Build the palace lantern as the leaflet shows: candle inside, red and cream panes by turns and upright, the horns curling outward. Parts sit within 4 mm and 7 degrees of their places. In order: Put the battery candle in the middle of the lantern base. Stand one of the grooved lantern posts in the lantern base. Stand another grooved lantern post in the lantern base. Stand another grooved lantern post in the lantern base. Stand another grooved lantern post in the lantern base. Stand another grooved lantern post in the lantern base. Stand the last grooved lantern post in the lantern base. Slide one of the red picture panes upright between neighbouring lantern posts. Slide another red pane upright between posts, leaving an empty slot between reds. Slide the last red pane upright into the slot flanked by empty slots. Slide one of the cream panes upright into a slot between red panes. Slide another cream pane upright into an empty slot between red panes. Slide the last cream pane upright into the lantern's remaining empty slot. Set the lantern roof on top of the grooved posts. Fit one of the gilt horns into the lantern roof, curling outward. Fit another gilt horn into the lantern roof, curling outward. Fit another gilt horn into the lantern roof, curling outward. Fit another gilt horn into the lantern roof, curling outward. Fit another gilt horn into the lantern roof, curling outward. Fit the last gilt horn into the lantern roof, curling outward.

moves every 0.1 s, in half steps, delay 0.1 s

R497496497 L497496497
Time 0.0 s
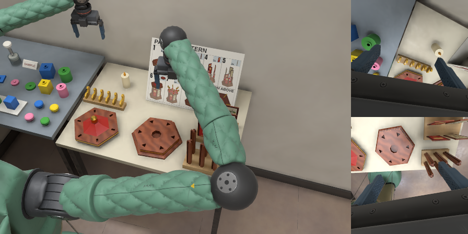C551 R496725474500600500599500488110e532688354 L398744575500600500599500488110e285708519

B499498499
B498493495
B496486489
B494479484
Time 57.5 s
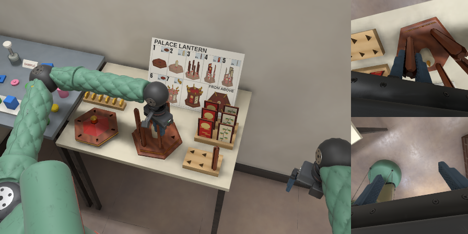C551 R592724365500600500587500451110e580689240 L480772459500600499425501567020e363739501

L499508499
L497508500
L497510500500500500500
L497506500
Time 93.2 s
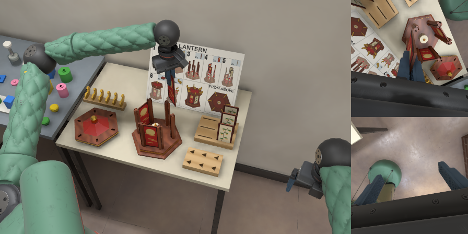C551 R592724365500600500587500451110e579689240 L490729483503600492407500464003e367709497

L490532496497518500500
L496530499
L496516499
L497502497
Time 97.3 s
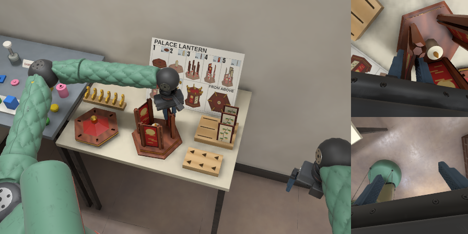C551 R592725365500600500587500451110e579689240 L489776482500600500405500468024e364731500

L497484497
L497468500
L497442500
L499422499500498500500
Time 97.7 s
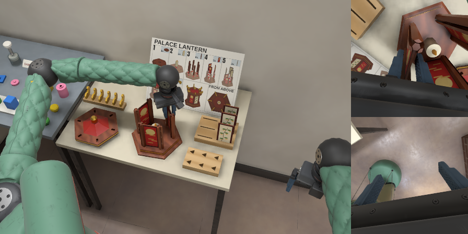C551 R592725365500600500587500451110e579689240 L489770482500600500405500468024e365728500

L510418495500484500500e524456495
L521432492500470500500
L542452487500466500500
L563472482500464500500
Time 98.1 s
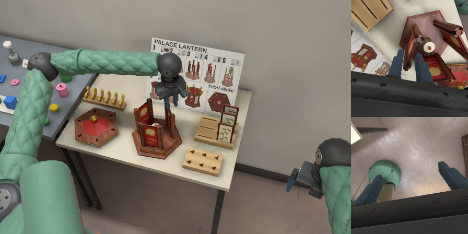C551 R592724365500600500587500451110e579689240 L494755480501600500412500452024e371720499

L581490477500464500500
L590502474500464500500e599486488
L591506473500464500500
L590504474501464499500
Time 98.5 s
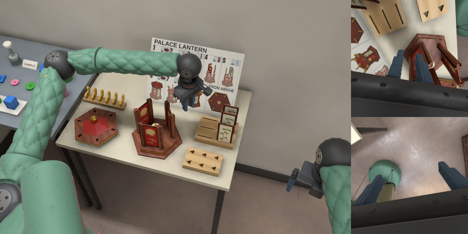C551 R592725365500600500587500451110e579689240 L514755475500600499428499430024e390716496

L588506476501464499500
L590506474501464499500
L592508474500466500500e602498469
L590512474500466500500e601496465
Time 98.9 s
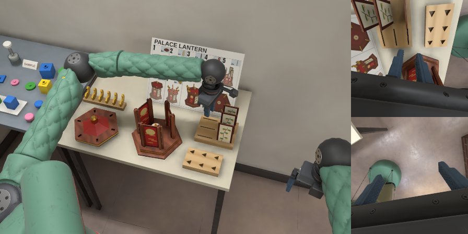C551 R592725365500600500587500451110e579688240 L536758469499600500452499412024e410715491

L573518478501468499500
L550522484501472499500
L525520493500478497500
L508514497500486497500
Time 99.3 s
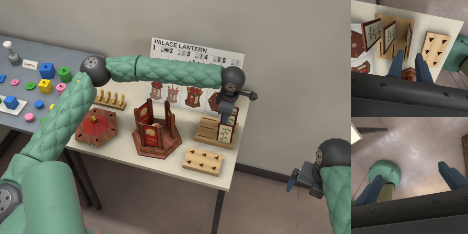C551 R592725365500600500587500451110e579688240 L546762466499600500468500405024e421716487

L499506499
L497500497500498500500
hold
hold
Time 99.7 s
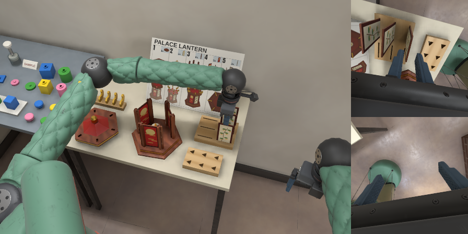C551 R592725365500600500587500451110e579688240 L546763466500600500471500404024e422717487

L499514504
L500534508501502499500
L499560507e509536503
L499574501e511544502
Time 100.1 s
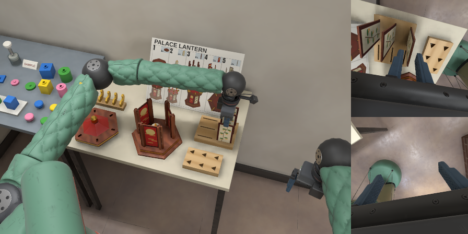C551 R592725365500600500587500451110e579688240 L547773468500600500470500404024e422720488

L496568499e509542503
L497544497e511532500
L497518497e510520498
Le511512497
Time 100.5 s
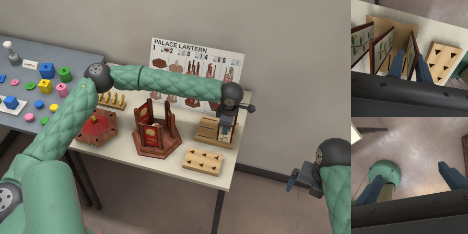C551 R592725365500600500587500451110e579688240 L547782467500600500470500405024e422726489

L497496500
L497496500500500500476
hold
hold
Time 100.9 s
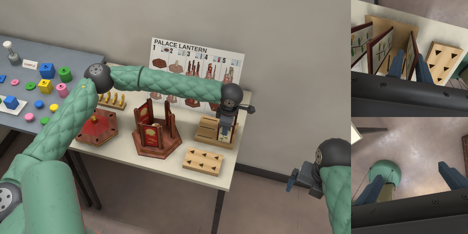C551 R592725365500600500587500451110e579688240 L547782467500600500470500405006e422726489

hold
hold
hold
L497482500
L497466500
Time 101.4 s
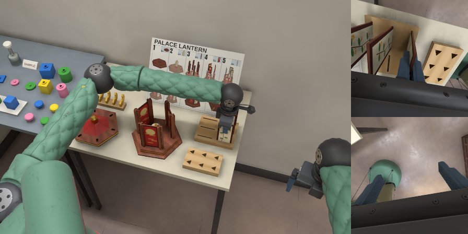C551 R592725365500600500587500451110e579688240 L547781468500600500470500405003e422726489

L497444500499504499500
L496426499499508499500e508470491
L487404499499514499500e503458491
L476394499500522497500e490458496
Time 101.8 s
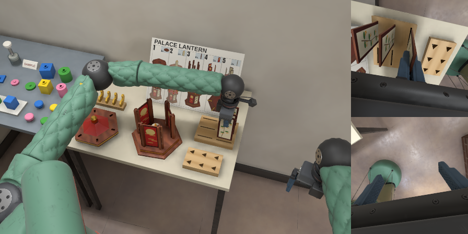C551 R592725365500600500587500451110e579688240 L545764468501600499463500407003e420718488

L460394501500526497500e477460501
L446400502499526499500
L432412502499526499500
L419422504499526499500
